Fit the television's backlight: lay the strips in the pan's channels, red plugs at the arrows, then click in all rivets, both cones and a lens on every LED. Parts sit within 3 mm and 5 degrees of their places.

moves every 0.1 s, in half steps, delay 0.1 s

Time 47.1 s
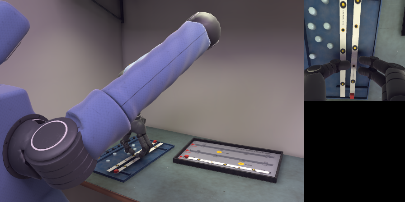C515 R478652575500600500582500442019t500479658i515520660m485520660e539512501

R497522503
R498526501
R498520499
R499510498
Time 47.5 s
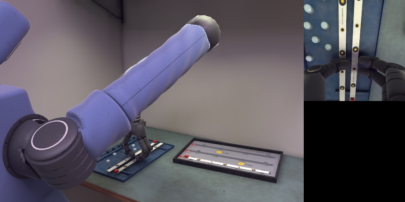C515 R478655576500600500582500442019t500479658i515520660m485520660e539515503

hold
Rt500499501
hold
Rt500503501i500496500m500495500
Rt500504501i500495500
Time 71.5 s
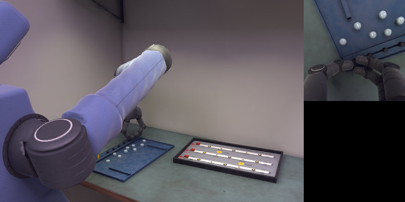C515 R471657642500600500414500448002t500486659i515513660m485509659e503539540

hold
R498496499
R498492499i500495498
R496490499
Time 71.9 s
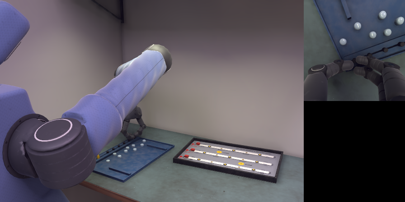C515 R471656642500600500414500448002t500486659i515513661m485509659e503539540

R496488499
hold
hold
hold
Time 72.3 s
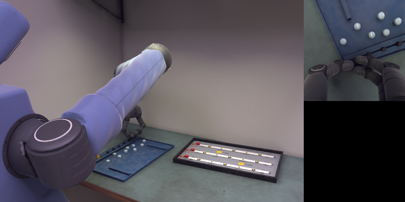C515 R471655642500600500414500448002t500486659i515513661m485509659e503538540

hold
R498492499t500505497i500494496m500498499
R499484498i500493496
R501474496
R508464492
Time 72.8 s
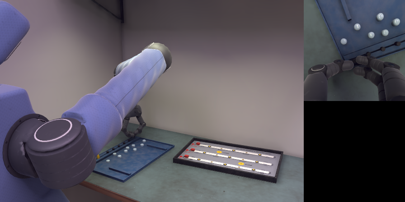C515 R471654642500600500414500448002t500486659i515513661m485508658e503537539

R533460480m500499500
R560462465i500492496
R579470453e561476459
R589482450e565480454
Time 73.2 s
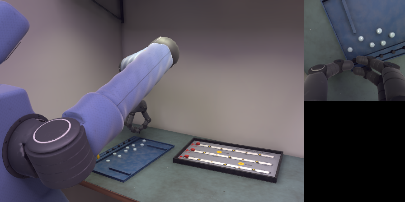C515 R481645636500600500414500448001t500486659i515513661m485507658e510532534

R589490448
R589494448
R590496446
R592498446
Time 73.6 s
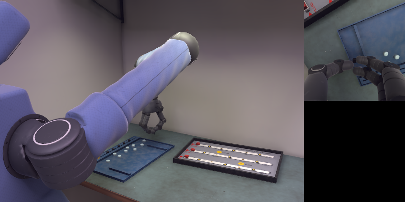C515 R501644625500600500414500448001t500486659i515513661m485507658e525527522

R594498447e555498451
R591498448e551496450
R591494448e551500450
R589496448e547500451
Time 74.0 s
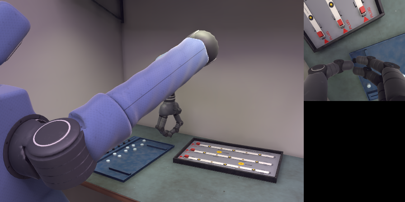C515 R522644613500600500414500448001t500486659i515513661m485507658e539526509

R589498448
R589498448
R589496448
R591496448e536504452
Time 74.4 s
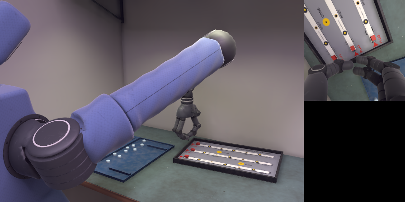C515 R540644603500600500414500448001t500486659i515513661m485507658e550526497

R591498448e534504453
R591496448500500500500e533506455
R591496448e531508457
R589498448e526506459
